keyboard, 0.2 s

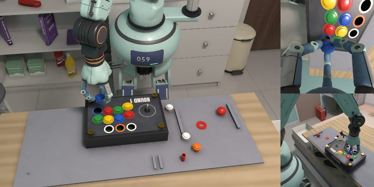R -133 667 667, 0 100 0, -24 0 -97, 28, tips 0 -21 146, 21 12 146, -19 11 146. Base. Camera 1583, 0 70 71, 100 -1 0

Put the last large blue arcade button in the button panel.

> a10 f23 w2 x15
